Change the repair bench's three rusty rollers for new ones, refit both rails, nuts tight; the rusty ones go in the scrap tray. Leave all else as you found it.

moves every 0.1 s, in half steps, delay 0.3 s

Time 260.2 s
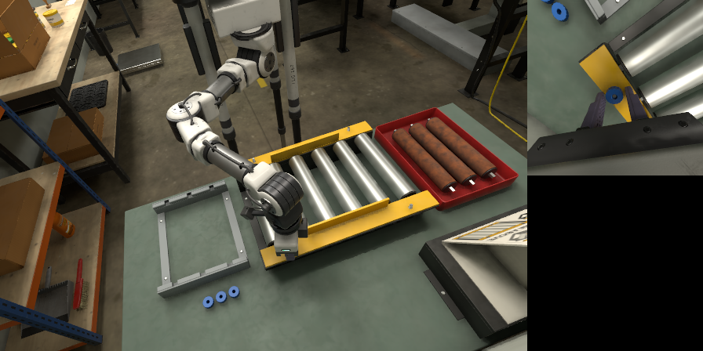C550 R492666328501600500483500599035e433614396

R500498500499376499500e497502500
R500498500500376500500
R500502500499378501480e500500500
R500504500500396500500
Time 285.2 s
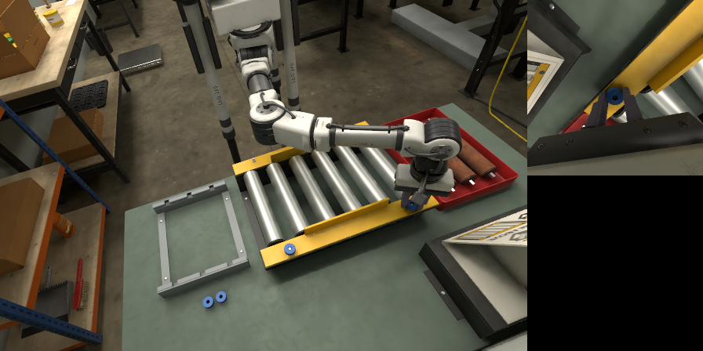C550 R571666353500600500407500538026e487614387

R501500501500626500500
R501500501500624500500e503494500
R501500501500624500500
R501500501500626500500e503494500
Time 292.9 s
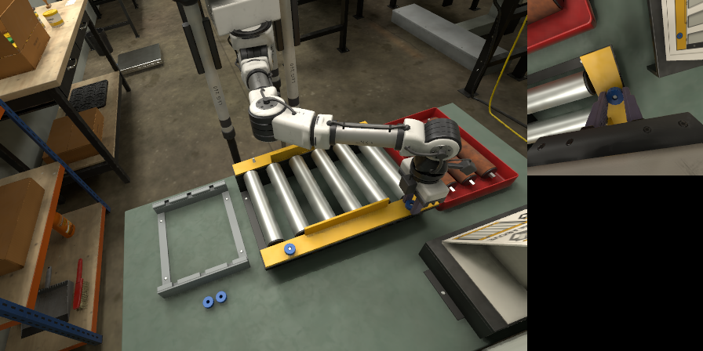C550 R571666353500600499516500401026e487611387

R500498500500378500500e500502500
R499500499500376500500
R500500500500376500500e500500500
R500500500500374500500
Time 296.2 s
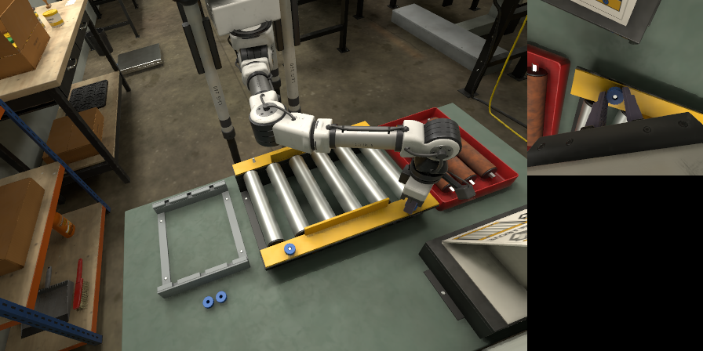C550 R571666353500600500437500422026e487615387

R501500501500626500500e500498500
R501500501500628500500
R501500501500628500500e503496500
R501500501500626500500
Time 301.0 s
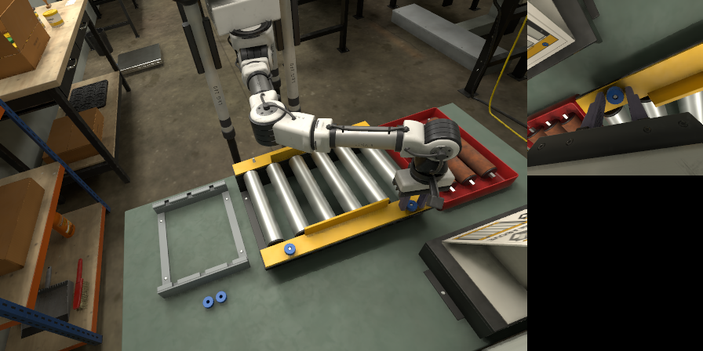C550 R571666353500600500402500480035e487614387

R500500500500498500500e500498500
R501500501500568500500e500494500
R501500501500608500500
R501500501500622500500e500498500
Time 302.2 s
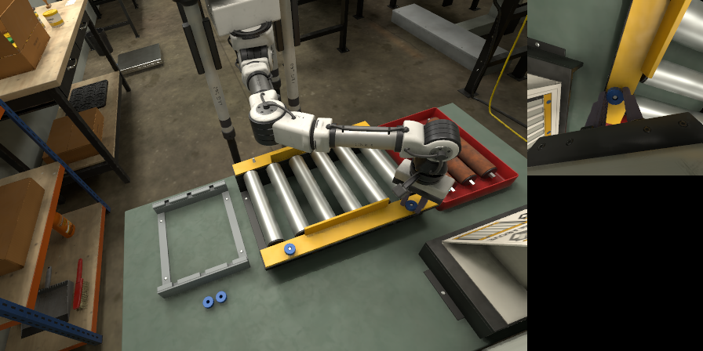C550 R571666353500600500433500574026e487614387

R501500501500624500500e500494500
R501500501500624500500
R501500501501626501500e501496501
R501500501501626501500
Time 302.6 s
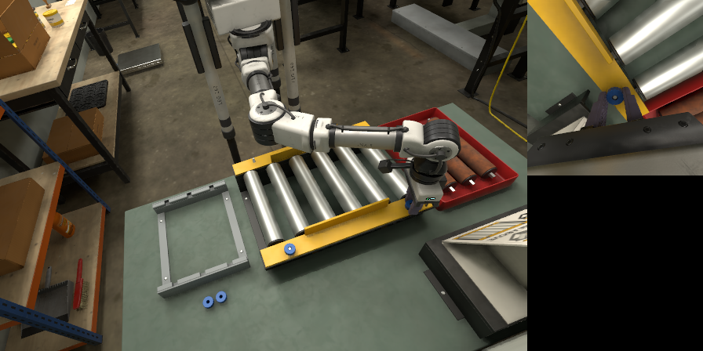C550 R571666353501600500517500599026e487614387

R501500501500626500500e503496500
R501500501500624500500
R501500501500624500500e499490501
R501500501500626500500
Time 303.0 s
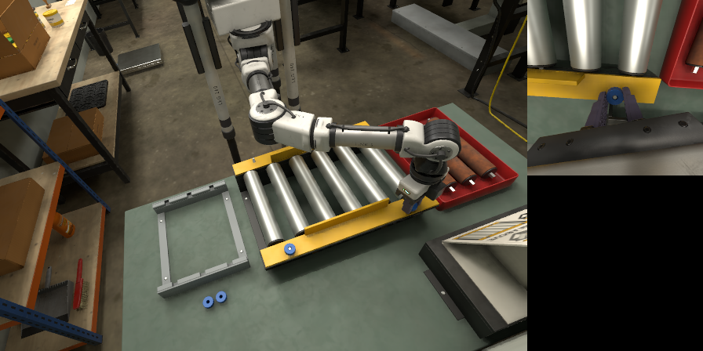C550 R571667353500600500588500548026e487613387

R501500501500626500500
R501500501500620500500e503498500
R500500500500470500500
hold
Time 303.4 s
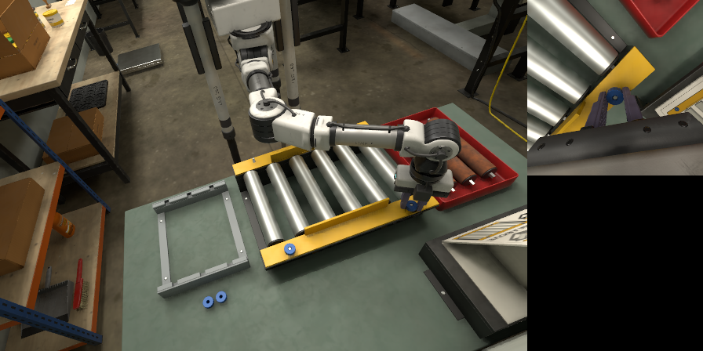C550 R571667353500600500593500462026e487612387

hold
hold
hold
R500500497500516500500
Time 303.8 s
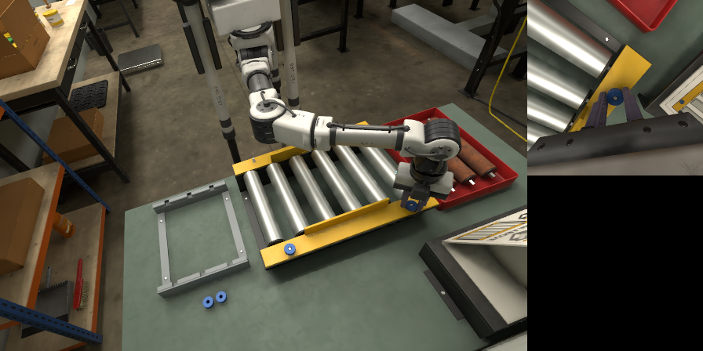C550 R571667353500600500593500463026e487613387

R500500497500532500500e499492501
R499500499500540500500
R499500499500538500500
R499500499500526500500
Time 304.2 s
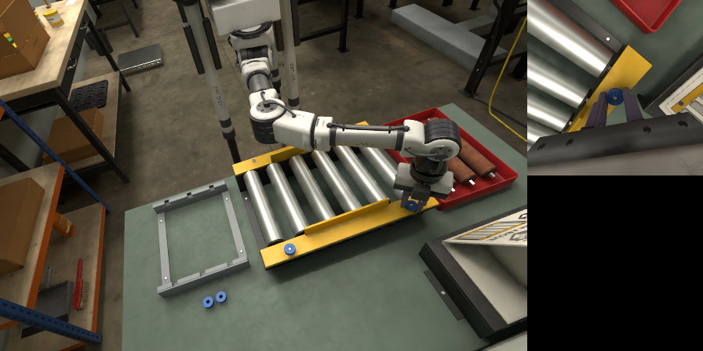C550 R571667353500600500591500459026e487613387

hold
hold
R500500500500506500515
R500500500500504500510
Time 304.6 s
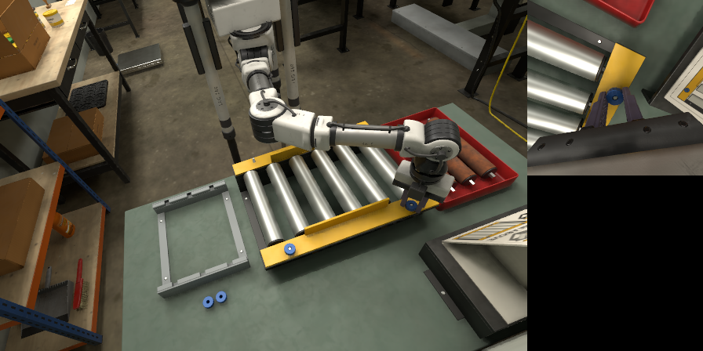C550 R571667353500600500581500442026e487612387

hold
hold
hold
hold
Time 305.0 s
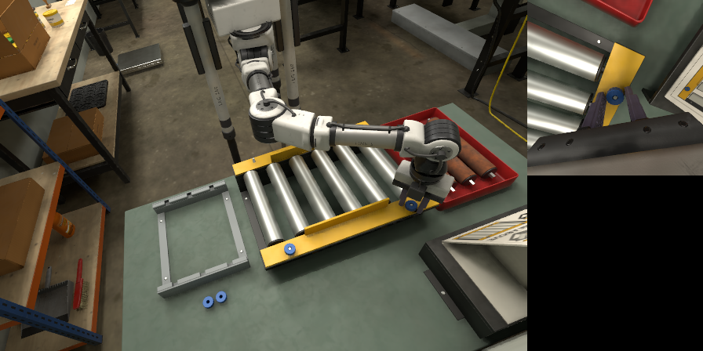C550 R571667353500600500581500441040e487612387

R500494500
R500466500
R496432499500498500500
R473416491499486501505
R444424477500470500500e458458501
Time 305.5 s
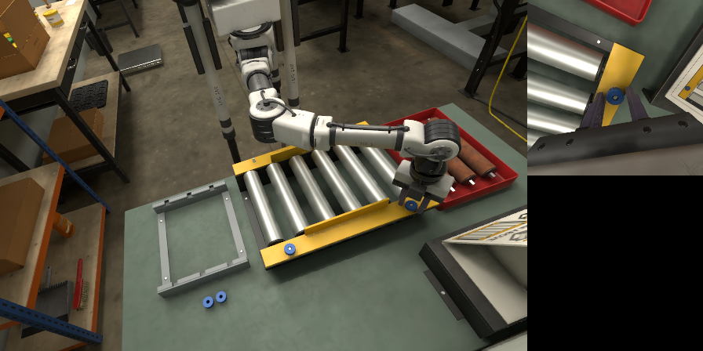C550 R571666353500600500580500440036e487612387

R411452465500454500500
R389480460500444500500
R379498456501440501505e401506502
R377500455501438501497e408502507
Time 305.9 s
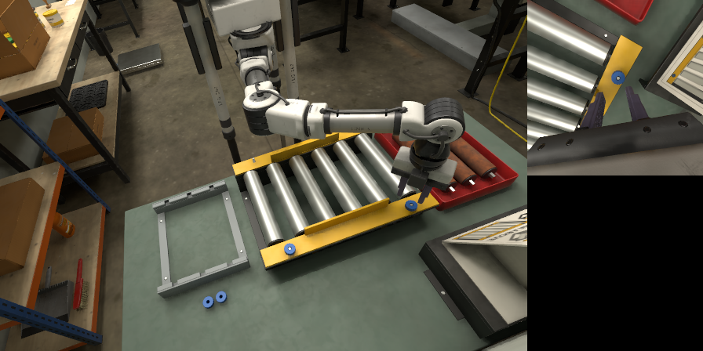C550 R565651351500600499586500449036e483605387

R377500455500438500500e414502509
R379500456500438500500e414508515
R377500455500440500507e424506516
R377500455500440500500e431506517
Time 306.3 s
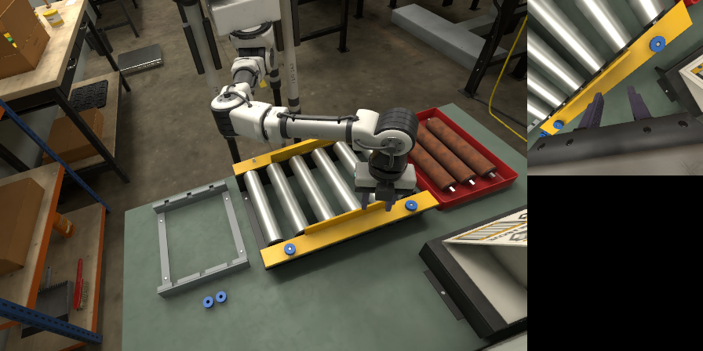C550 R538649341500600500600500494041e459605388

R377500455500438500500e434508520
R379500456499438501500e444504518
R379502456499438501500e448506520
R377500455499440501500e455502521
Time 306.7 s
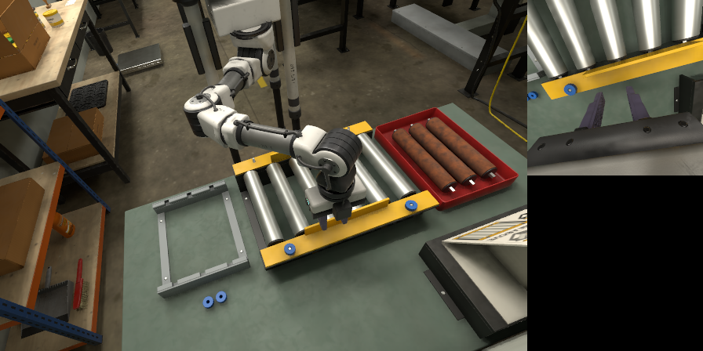C550 R515649333501600500595499532038e447606391

R377500455501440501500e465504516
R377500455501438501500e473504513
R377500455500438500500e478498512
R377504455499438501500e486498509
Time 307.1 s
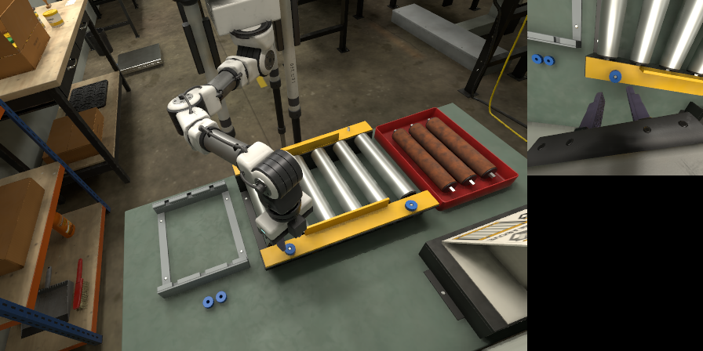C550 R490649324501600499572500569038e436607396

R380512455499438501500e493502507
R387530459499438501500e501512496
R414566468499440501500e500530494
R443598479499440501500e496546499
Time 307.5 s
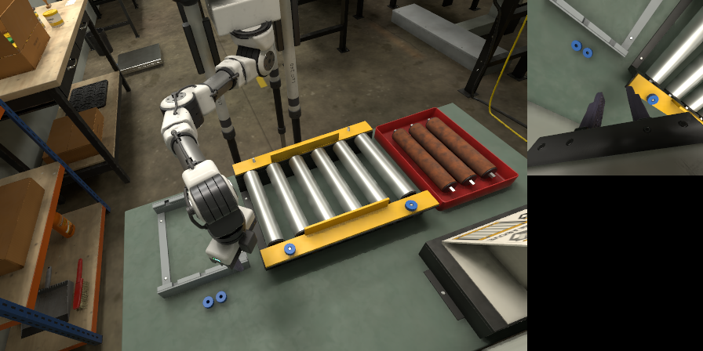C550 R464649315501600500536499593038e431607398

R471610489499444501500e493552499
R490600496499452501500
R501580499499470501500
R503564500500486500500
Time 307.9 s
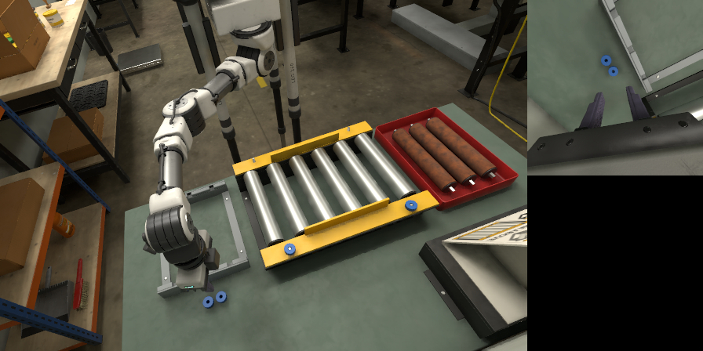C550 R445661309501600501493500600038e431613397

R503536500
hold
hold
hold
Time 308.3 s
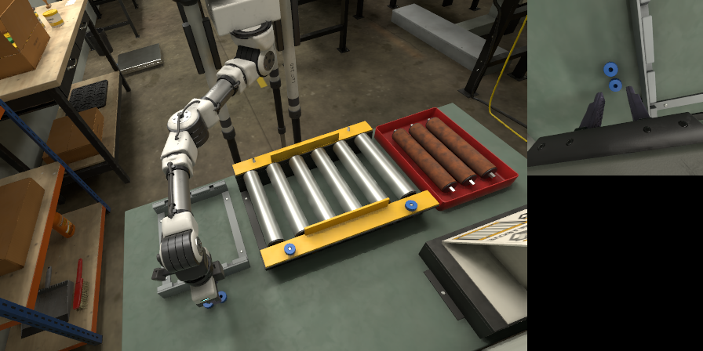C550 R444679308500600500469500595038e431622397

hold
R503526500
R503548500
R504550501
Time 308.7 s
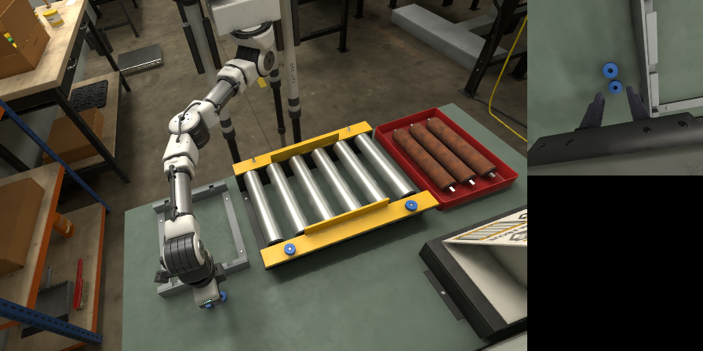C550 R444681308500600500469500595038e431623397

R501534501
R500518500
R499508499
hold
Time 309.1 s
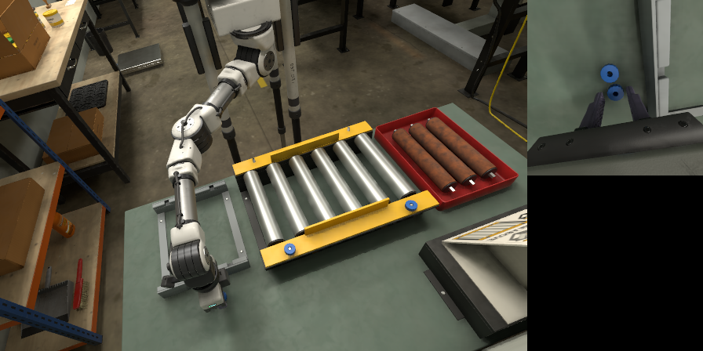C550 R445689308500600501469499595038e431627397

hold
R500500500499500499484
hold
hold
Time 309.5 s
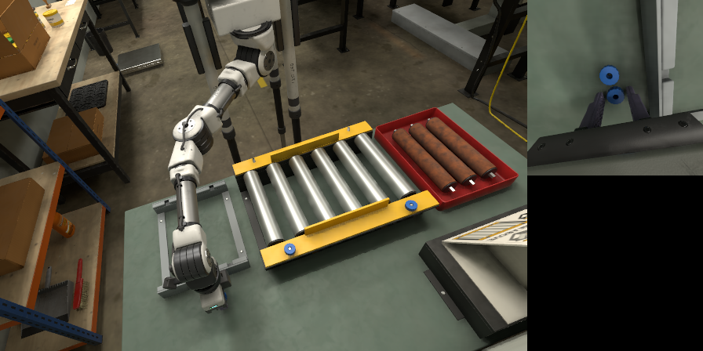C550 R444690308500600501469499595038e432628397

hold
hold
hold
hold
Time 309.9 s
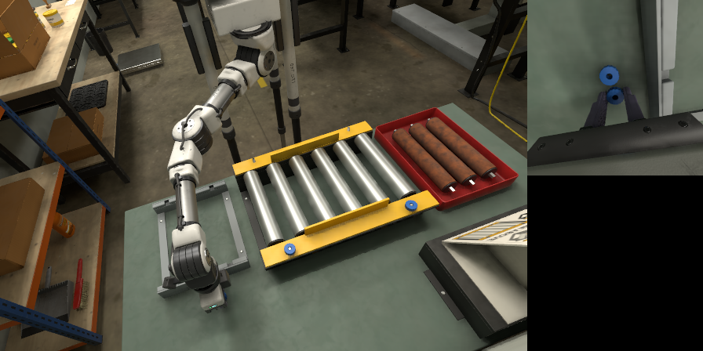C550 R444690308501600500469500595027e431628398

R500502500500500500495
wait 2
R500466500e496474499
R500426500501498501500
R499390501499484501500
R503378506500468500500
R515378519500450500500e485436510
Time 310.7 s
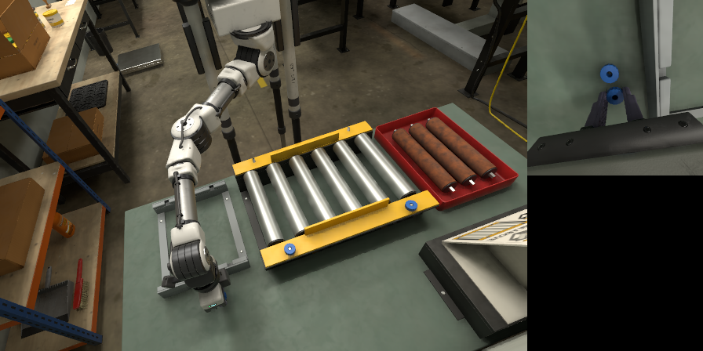C550 R444686308500600500469500595027e431627398

R532388539500440500500
R553422567500434500500
R571456587503434500500
R582484600503434500500e451498537
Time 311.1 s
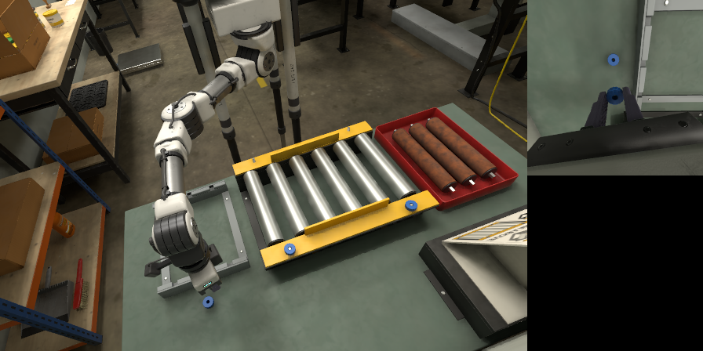C550 R447662311500600499445501584027e429615399

R583496604501434499500e457500534
R585500605501434499500
R585502605503434500500
R586502604504434498500e488510510
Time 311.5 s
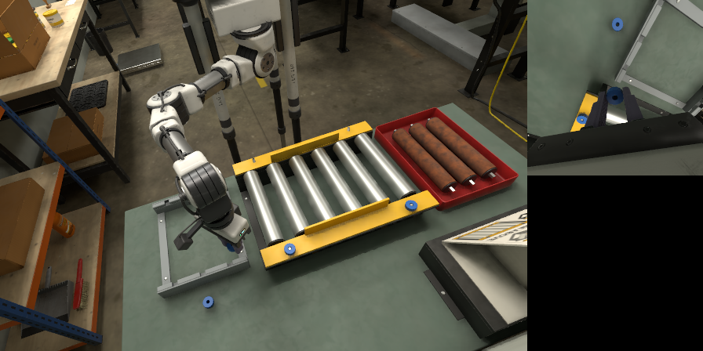C550 R461653329499600499413500549027e419610406

R586502604503434497500e492510506
R583502604501434499500e497494503
R583502604501432499500e507470498
R583502604501432499500e514478491
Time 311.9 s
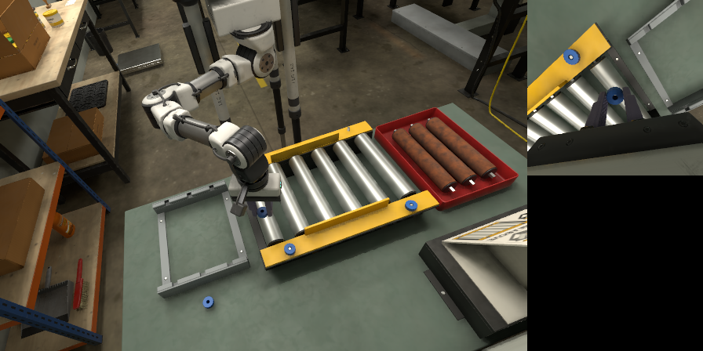C550 R479653350500600499400500504027e414611410

R586500604501434499500e525492480
R586502604501434499500e532502472
R586500604501434499500e544502465
R585500605501434499500e554502460
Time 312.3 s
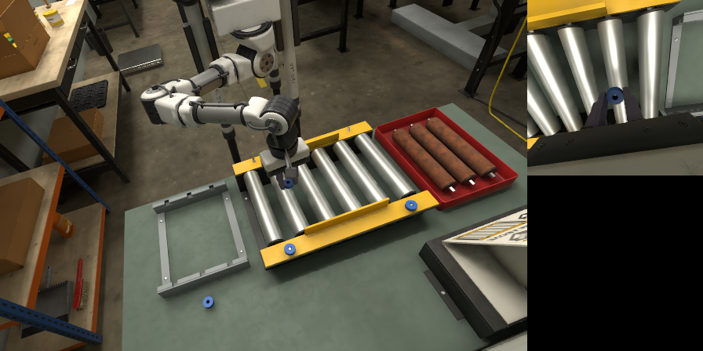C550 R496653371500600499410499457027e415608410

R583500604501434499500e567502456
R585502603503434500500e579502451
R585500603503434500500e591498451
R585500603501434499500e604494455
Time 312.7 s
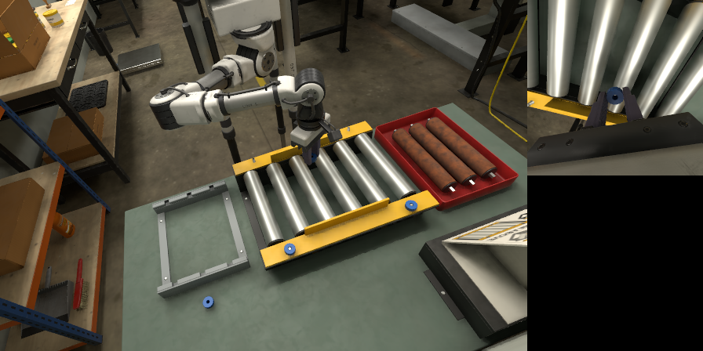C550 R514653392500600499440499420027e423607403

R580500601501436499500e608498459
R573500592501442499500e608498468
R564500580500448500500e606496476
R554500565500458500500e587494484
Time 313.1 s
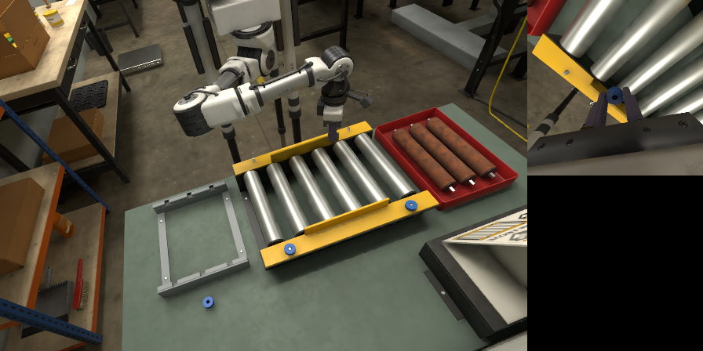C550 R531653413500600500483500401027e442607393

R541500550501468499500
R522500526501482499500
R507500510
hold
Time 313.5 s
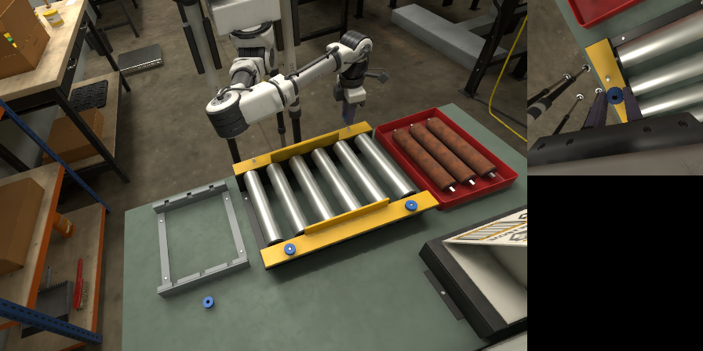C550 R544653429499600500518500402027e463605388

hold
R499518499
R496534499
R496538499
R499534499
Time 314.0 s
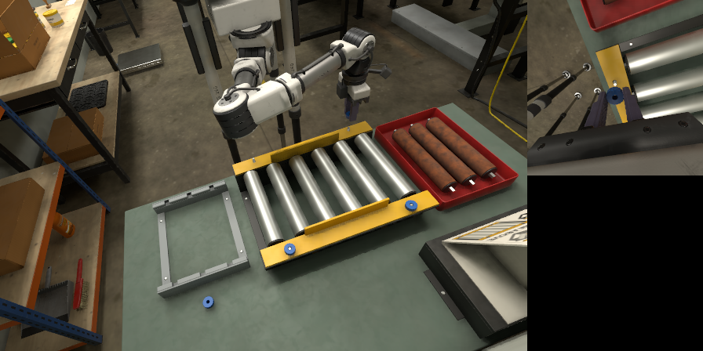C550 R546653431500600500523500403027e468606387

R500526500e496508499
R500520500
R500514500
R500514500
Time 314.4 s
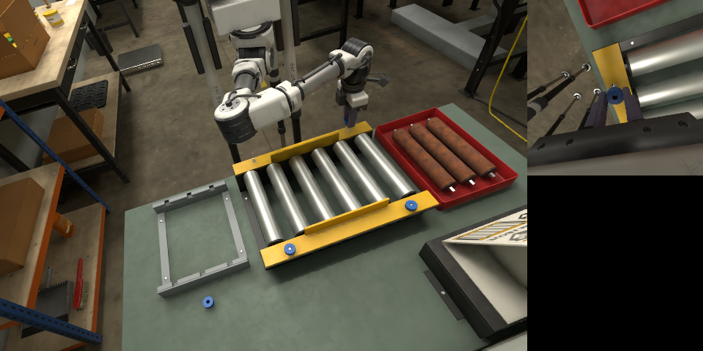C550 R545661431500600500523500403027e467610387

R500514500
R500516500
hold
R499504499500500500504
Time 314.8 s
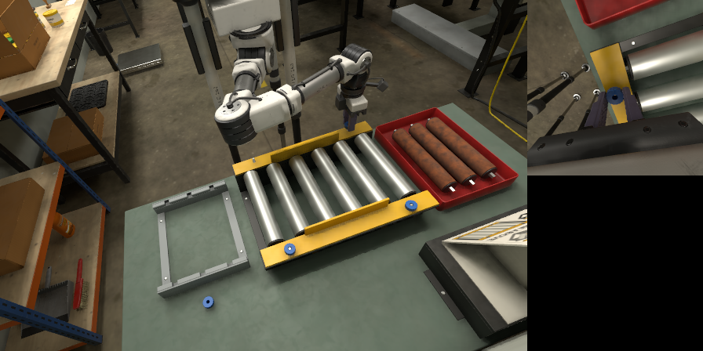C550 R546664431500600500523500403027e467611387

R499502499
hold
hold
hold
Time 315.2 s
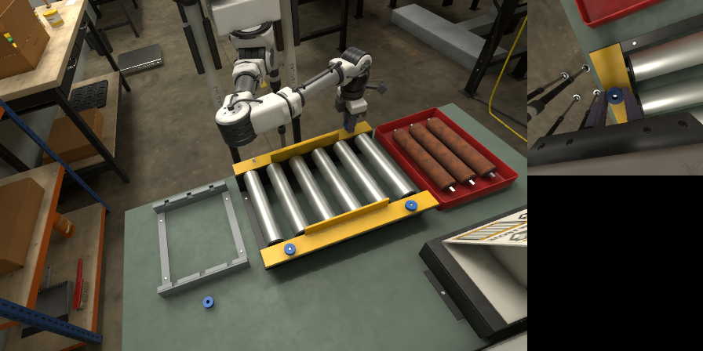C550 R546665431500600500523500403027e467612386

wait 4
R499502499500544500490
R499502499500588500500e497482503
R499502499500614503500
R500502497500622503500e499478501
R500502497500626503500e500474503
R500502497500628500500
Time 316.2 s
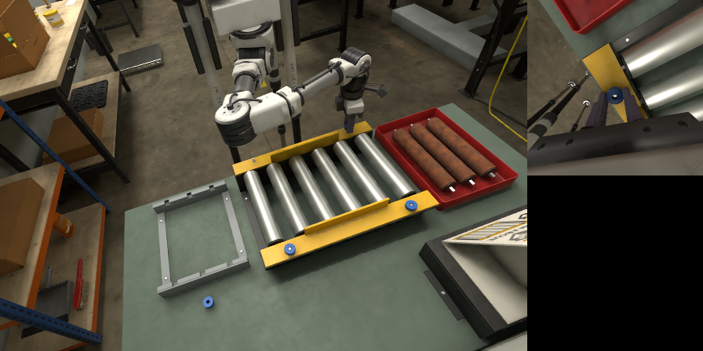C550 R546665431501600500494500400026e467611387

R500502497500628500500e500476506
R500502497500628503500e499470504
R500502497500628503500
R500502497499626501500e500470506
